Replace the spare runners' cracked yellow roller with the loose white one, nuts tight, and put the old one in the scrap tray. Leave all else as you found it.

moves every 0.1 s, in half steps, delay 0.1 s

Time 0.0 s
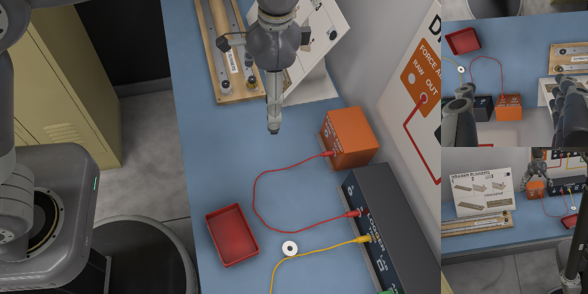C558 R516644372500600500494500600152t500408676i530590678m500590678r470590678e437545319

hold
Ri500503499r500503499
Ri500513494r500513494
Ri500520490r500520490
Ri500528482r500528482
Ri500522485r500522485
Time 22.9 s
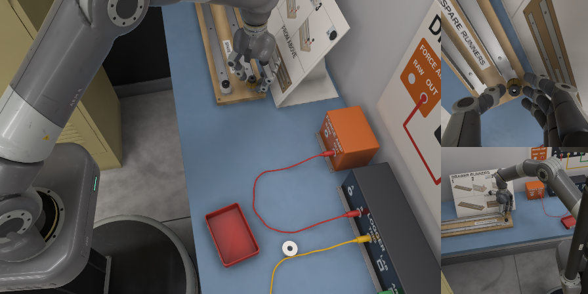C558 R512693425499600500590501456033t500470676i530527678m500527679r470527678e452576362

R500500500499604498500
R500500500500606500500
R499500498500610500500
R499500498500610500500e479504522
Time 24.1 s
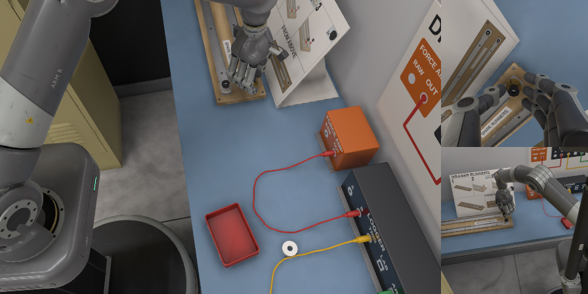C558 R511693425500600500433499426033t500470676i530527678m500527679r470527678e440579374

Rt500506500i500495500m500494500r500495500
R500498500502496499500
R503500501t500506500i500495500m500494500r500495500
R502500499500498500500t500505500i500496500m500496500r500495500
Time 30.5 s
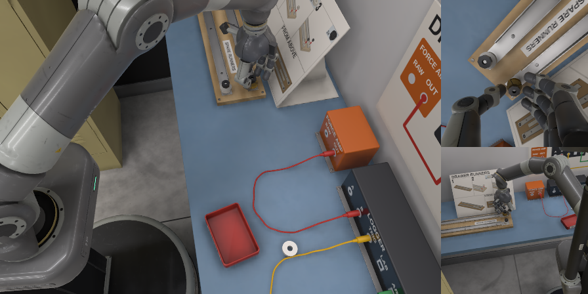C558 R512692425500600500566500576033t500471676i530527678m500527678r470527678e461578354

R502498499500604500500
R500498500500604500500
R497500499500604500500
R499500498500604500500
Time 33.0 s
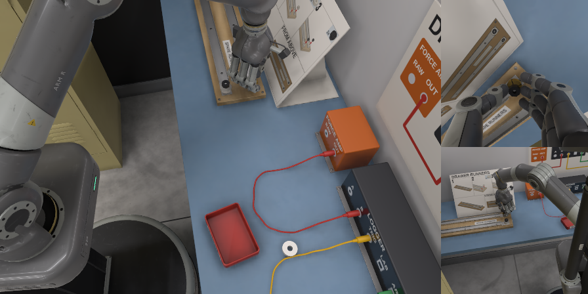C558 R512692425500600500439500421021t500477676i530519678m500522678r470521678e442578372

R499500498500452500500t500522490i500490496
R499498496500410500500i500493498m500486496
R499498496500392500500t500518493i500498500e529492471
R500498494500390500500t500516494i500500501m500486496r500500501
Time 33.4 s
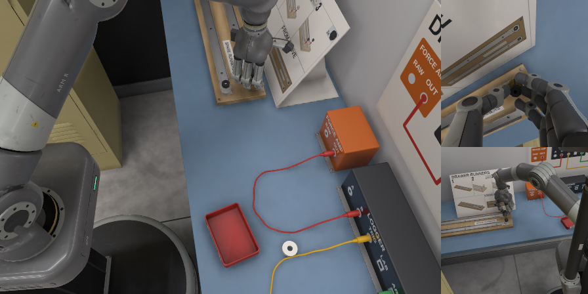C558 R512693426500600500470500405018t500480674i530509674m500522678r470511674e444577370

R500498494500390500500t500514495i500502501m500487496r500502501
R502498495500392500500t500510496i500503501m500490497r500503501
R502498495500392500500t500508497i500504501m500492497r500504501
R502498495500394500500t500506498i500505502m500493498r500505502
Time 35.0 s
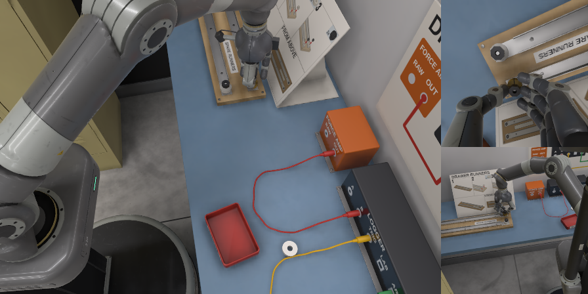C558 R512692425500600500516500599020t500478676i530514676m500521678r470517677e463579351

R501500502500398500500t500511496i500498499m500492497r500497499
R501498502500398500500t500511496
R498498501500400500500t500510497i500499500
R498500501500398500500t500509497m500491497
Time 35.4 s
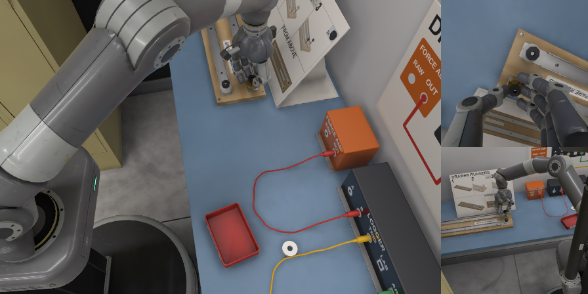C558 R512692425500600500441500581019t500479675i530513676m500522678r470515676e468581348

R498498501500398500500
R498498501500400500500t500508497r500501500e520516481
R498500501500400500500t500507498i500501500m500491497r500501501e531526475
R497500499500400500500t500506498m500492498r500502501e542540464
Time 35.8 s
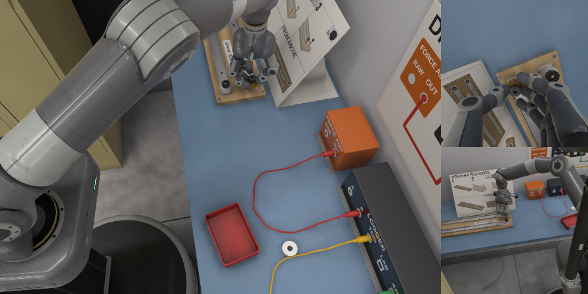C558 R512692425500600500401500516019t500479675i530513676m500522678r470515676e471584344

R497500499500402500500e549556456
R499500498500414500500t500506498m500493498e540552465
R499500498500450500500t500506498i500501501
R497500499500484500500
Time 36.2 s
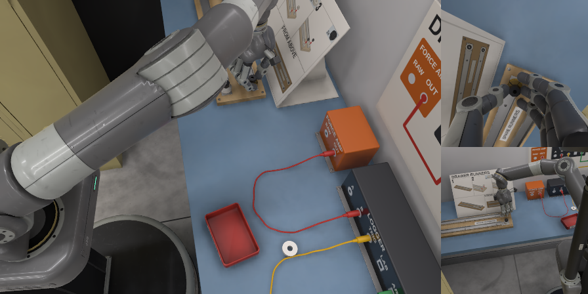C558 R512692425500600500416500446020t500478676i530513676m500521678r470516677e480594336

hold
R499500498t500505498r500501500
Rt500503499m500496499
R499500498500504500500t500501500m500499500r500501500
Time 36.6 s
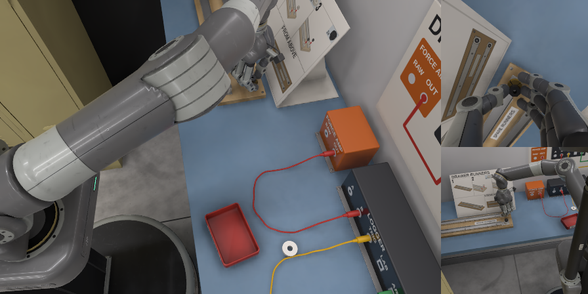C558 R512692425500600500420500440020t500478676i530514677m500521678r470517677e481594336

R499498498500506500500t500499500i500501500m500501500
R499498498500508500500t500498500i500503500m500502500r500502500
R500500500500514500500t500497500i500504500m500504500r500503500
R500500500500536500500t500496500i500506500m500505500r500505500
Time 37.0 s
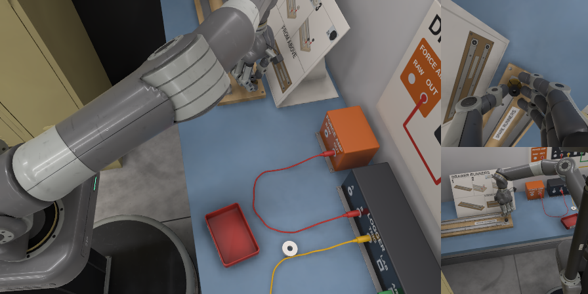C558 R512692425500600500417500444024t500476676i530516677m500523679r470518677e481594336

R500498500500556500500t500494500i500509501r500507501e500500500
R500498500500562500500t500496500i500508501r500506501
R500500500500558500500
R498498501500534500500i500503500r500503500
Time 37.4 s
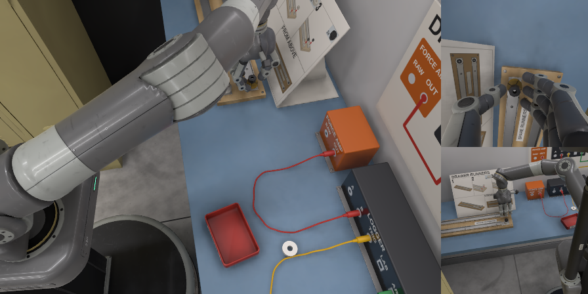C558 R512692425500600500402500482033t500471676i530524678m500527679r470525678e480594336

Ri500502500
hold
hold
R502500499500498500500t500506500i500495500m500494500r500496501
R502500499500496500500
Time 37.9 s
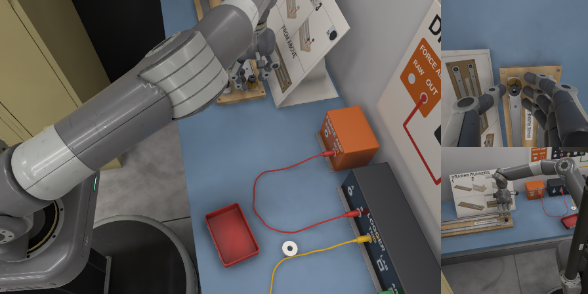C558 R511692425500600500400500492033t500471676i530527678m500527679r470527677e480593336

Ri500495500m500494500
Rt500501500i500499500m500498500r500499500
Rt500508497i500496499m500495498r500495498
Rt500517493i500492497m500490496r500491497
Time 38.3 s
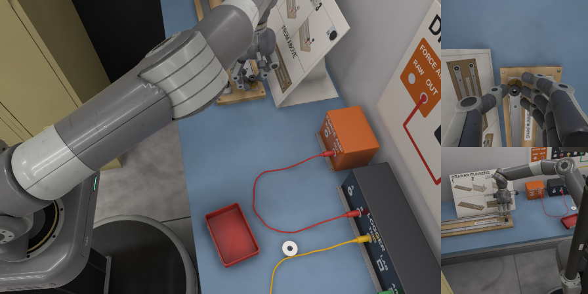C558 R512692425500600500401500490023t500476676i530522678m500522679r470523678e480593336

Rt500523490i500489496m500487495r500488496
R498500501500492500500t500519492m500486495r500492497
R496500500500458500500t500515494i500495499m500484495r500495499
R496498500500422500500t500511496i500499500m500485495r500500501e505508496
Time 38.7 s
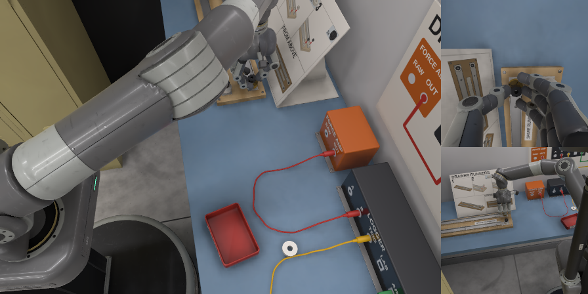C558 R512692425500600500401500487018t500482674i530512675m500524679r470513675e480593337

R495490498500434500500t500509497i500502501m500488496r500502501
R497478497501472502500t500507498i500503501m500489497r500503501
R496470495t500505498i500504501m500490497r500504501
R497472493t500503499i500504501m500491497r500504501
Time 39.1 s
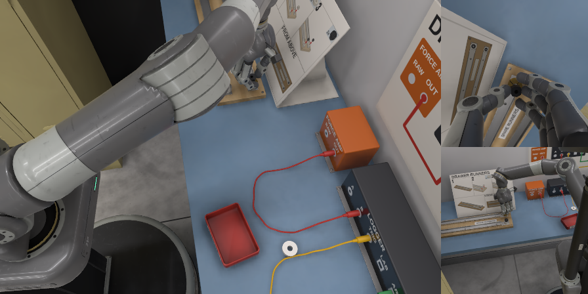C558 R512690425500600500414500449019t500481674i530512675m500524679r470513675e480593335

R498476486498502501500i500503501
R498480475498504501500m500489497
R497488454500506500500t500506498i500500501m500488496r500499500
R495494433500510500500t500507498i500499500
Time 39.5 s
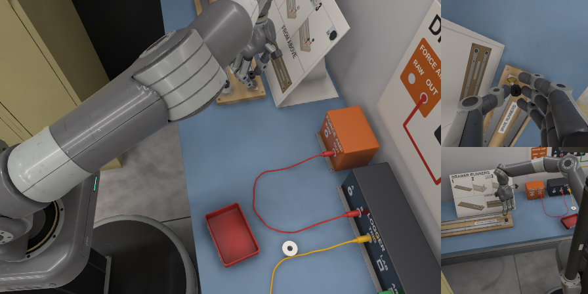C558 R511684422500600500413500450019t500480675i530516676m500523679r470517676e479589332

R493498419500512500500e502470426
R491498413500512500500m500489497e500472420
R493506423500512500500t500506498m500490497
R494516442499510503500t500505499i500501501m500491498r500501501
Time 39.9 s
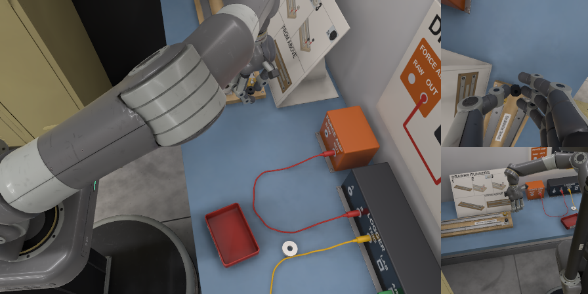C558 R510684405501600500409501458019t500480675i530515676m500523678r470516676e479582317

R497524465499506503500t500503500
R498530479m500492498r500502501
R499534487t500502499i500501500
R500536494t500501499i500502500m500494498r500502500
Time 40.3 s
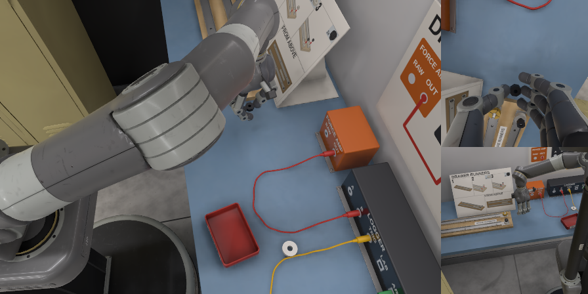C558 R509689396500600500407500462020t500479676i530516677m500522679r470517677e479581309

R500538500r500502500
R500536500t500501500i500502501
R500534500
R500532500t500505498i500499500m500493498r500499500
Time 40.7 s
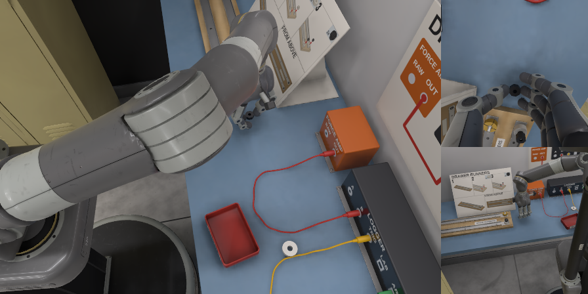C558 R509697395500600500407500462020t500478676i530518677m500522679r470519677e481585310

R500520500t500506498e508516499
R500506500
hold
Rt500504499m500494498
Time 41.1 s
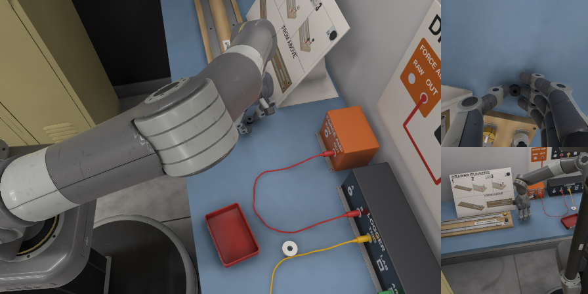C558 R509702395500600500407500462020t500478676i530518677m500521679r470518677e483588311

Rm500495498
Rt500502499m500498499
Rt500499500i500501500m500501500
Rt500498500i500502500m500501500r500502500
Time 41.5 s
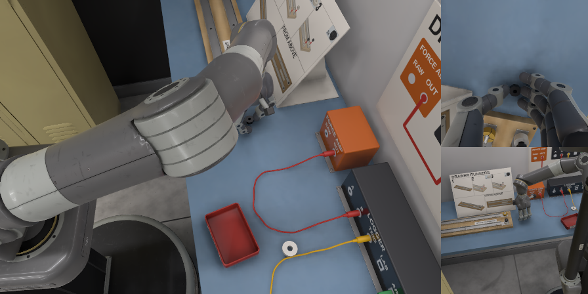C558 R509702395500600500407500462021t500478676i530518677m500522678r470518677e483588311

Rt500497500i500504500m500503500r500504500
Rt500496500i500505500m500504500r500505500
Rt500491500i500511501m500510500r500510501
Rt500490500i500512501m500509500r500511501
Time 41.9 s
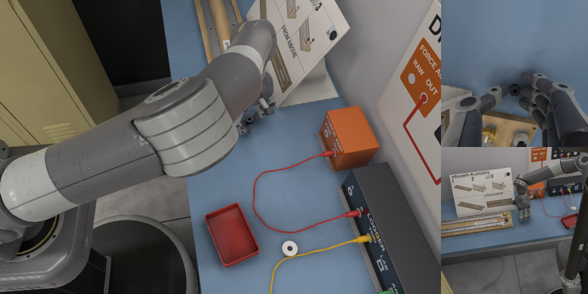C558 R509702395500600500407500462027t500474676i530522677m500525678r470522677e483588311

Rr500509501
Rt500495500i500505500r500506500
hold
hold
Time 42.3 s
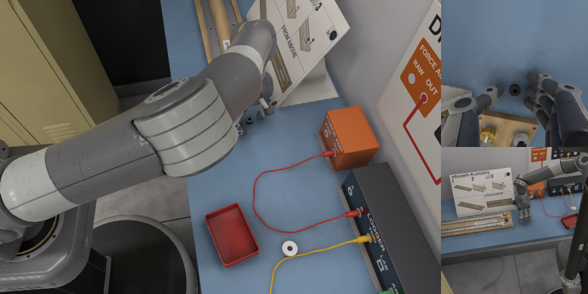C558 R509702395500600500407500462044t500466676i530532678m500533678r470532678e483588311

hold
R500488500
R500472500
R500462500499500503500
R500462500
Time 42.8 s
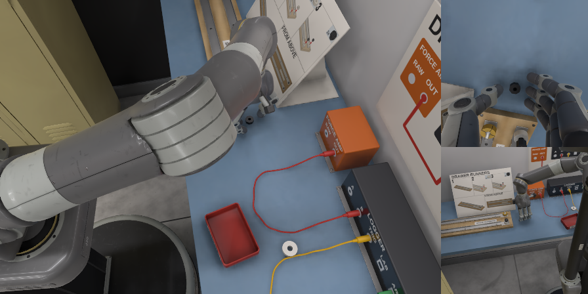C558 R509699395500600500407500462045t500465676i530533678m500533678r470533678e482587310

R502464506499500503500
R502464510
R502468525499502503500
R503474540499504503500
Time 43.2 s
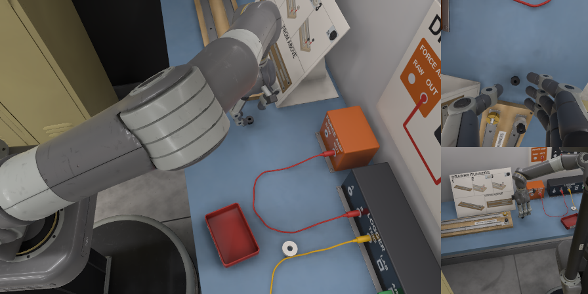C558 R509690396498600499407498462045t500465676i530533678m500533678r470533678e480583311

R506486562498504501500e504518552
R508494583500506500500e506532573
R509502591500508500500e501536582
R508508585500508500500e497536579
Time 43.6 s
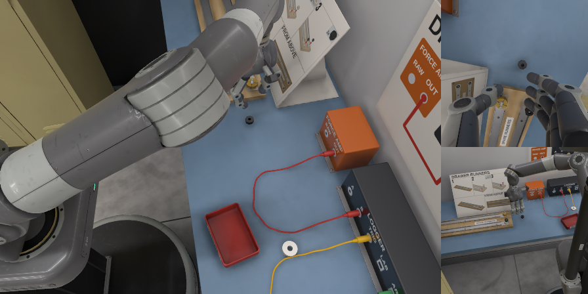C558 R510687410496600499406496466045t500465676i530533678m500533678r470533678e481587322

R506518564e499534561
R506532541501502497500e501532540
R504540520e506528519
R500540506
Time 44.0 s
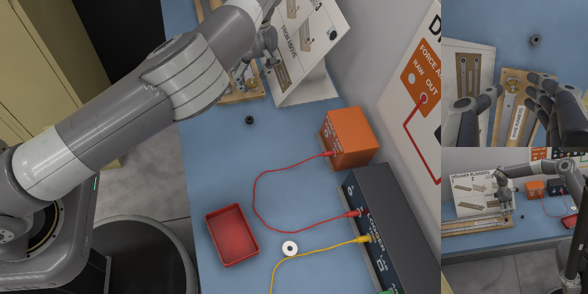C558 R512691424496600498405496470045t500465676i530533678m500533678r470533678e480595337

R500528500
hold
R500500500
hold
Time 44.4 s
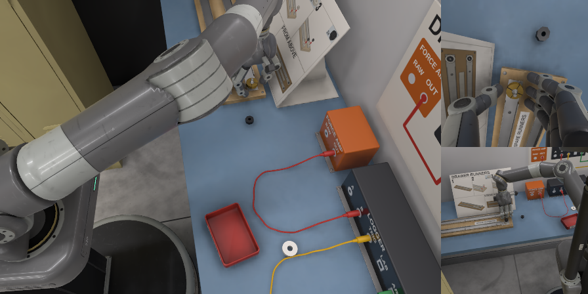C558 R512697425497600499405497470045t500465676i530533678m500533678r470533678e481598338

hold
Rt500505500i500495500m500494500r500495500
hold
Rt500505500i500495500m500494500
Rt500505500i500496500m500496500r500495500
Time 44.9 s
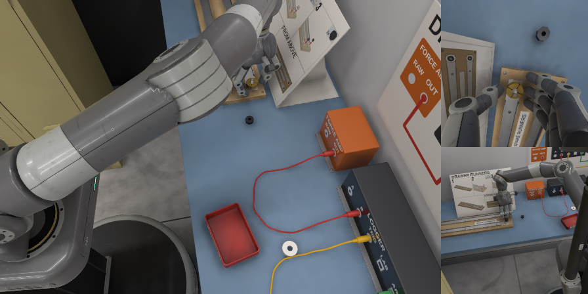C558 R512697425497600499405497470038t500468676i530529678m500529679r470530678e481598338

Rt500506499m500496499r500497500
Rt500516495i500492498m500491497r500492498
Rt500515495i500492498m500491497
Ri500493498m500490497r500494498
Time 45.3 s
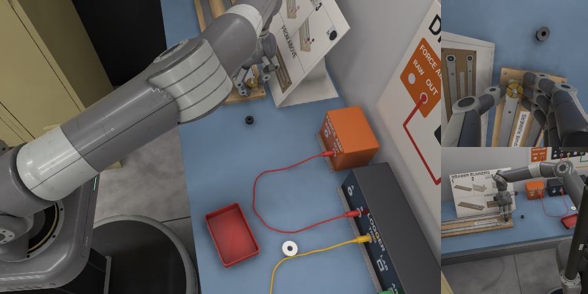C558 R512697425497600499405497470030t500473675i530525678m500527678r470525678e481598338

R497496499t500509498i500497500m500490498r500498500
R497488499t500505499i500501501m500492499r500501501
R497478499t500502500i500503501m500493499r500503501
R497474499t500501500i500504501m500494499r500503501
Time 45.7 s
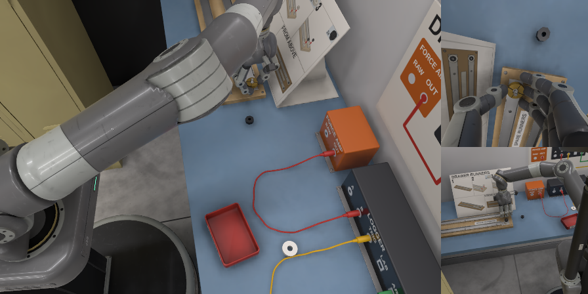C558 R512696425497600499405497470029t500475675i530519677m500527679r470520676e481597338

R499476498t500501500r500503501
R501476497t500500499i500503501m500495499
R500476496r500502501
R499478492t500500499
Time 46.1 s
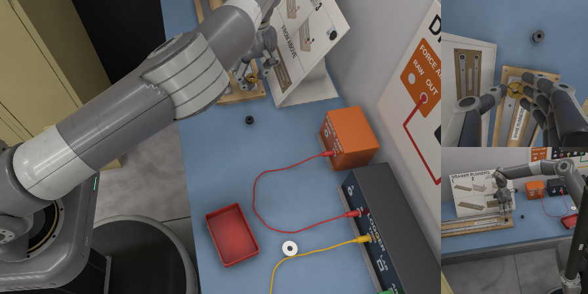C558 R512690425497600499405497470030t500473676i530523678m500527679r470523678e480594337

R499482487t500501500
R498484484r500501500
R495486483499502503500t500503500
R495490483499508503500
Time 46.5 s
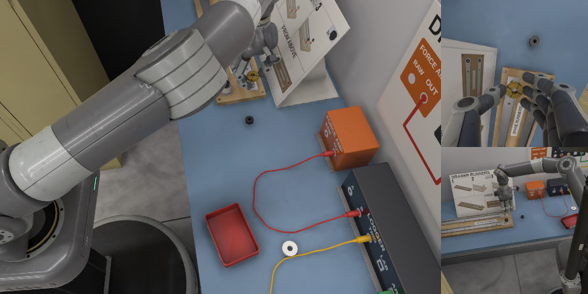C558 R512686423497600499405497470031t500472676i530524678m500526679r470525678e479591334

R497496475500516500500
R494498453500526500500t500502500e504480451
R491496428500532500500e502472430
R488498412500534500500e496464420
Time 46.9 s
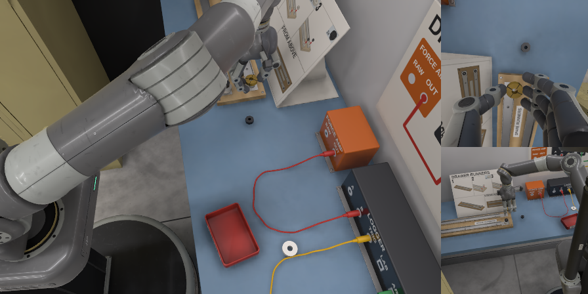C558 R510685416496600499402496482030t500472676i530524678m500526679r470525678e480587328

R484498407500536500500m500497499e491462418
R483500405499536503500t500502499
R485500405499536503500i500501500
R486500406498536501500
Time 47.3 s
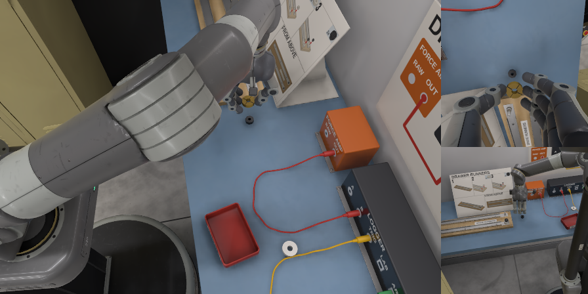C558 R507685396497600500400497509030t500472676i530524678m500526679r470525678e478579309

R485498405498536501500t500501500
R485498405501536502500e468470427
R486500406501534502500e466472427
R486500406499534503500e461472436
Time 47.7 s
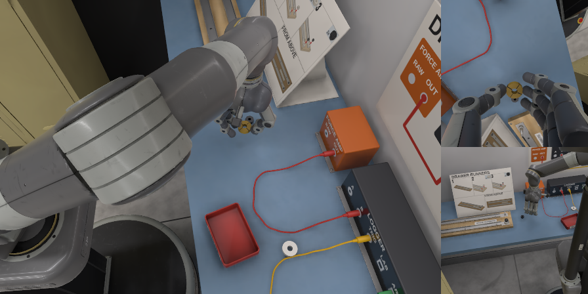C558 R504685375497600501407497537031t500472676i530524678m500526679r470525678e470570293

R486500406498536501500e456470440
R485500405498536501500
R485500405501536502500
R486500406501536502500
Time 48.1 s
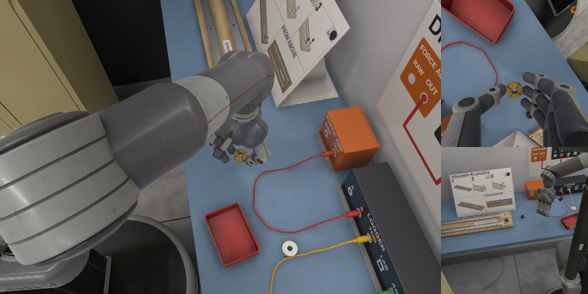C558 R500685354498600502421497561031t500471676i530524678m500526679r470525678e460563279

R486500406498536501500
R486500406498536501500e442476459
R486500406498534501500e440480459
R486500411498534501500e444482469
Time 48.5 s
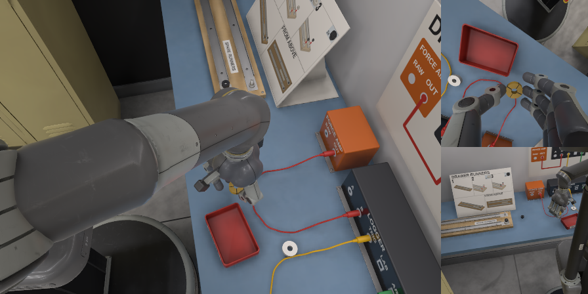C558 R497685333498600503441496581031t500471676i530525678m500526679r470525678e447557269

R487502425500532500500e454484476
R491508445500522500500
R497516465498512501500
R497528482
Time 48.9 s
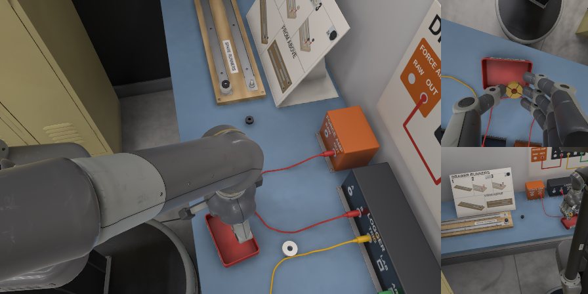C558 R494685316499600504461496592031t500471676i530524678m500526679r470525678e437554263

R499530492498502501500
R499518496
R500504500500500500500
hold
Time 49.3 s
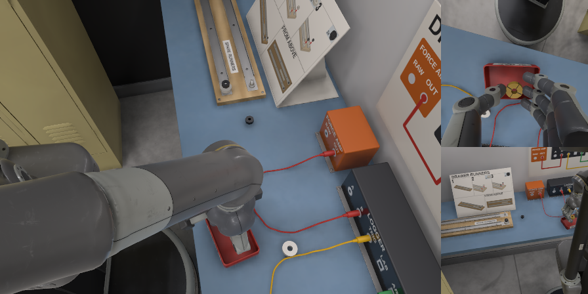C558 R494691313498600503463497593031t500471676i530524678m500526679r470525678e440556262

hold
hold
Rt500502499i500515500m500498499r500515500
Ri500522503r500522503
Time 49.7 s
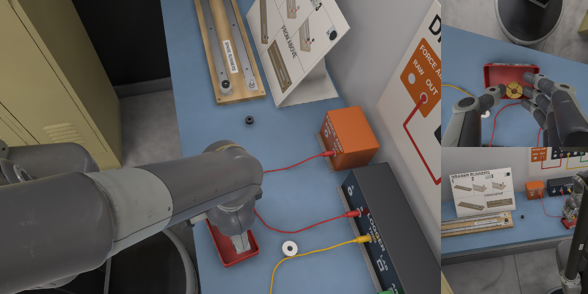C558 R494691313498600503463497593031t500471676i530525678m500526679r470525678e440556262

Ri500522503r500522503
Ri500523501r500523501
Ri500523499r500523499
Ri500523498r500523498
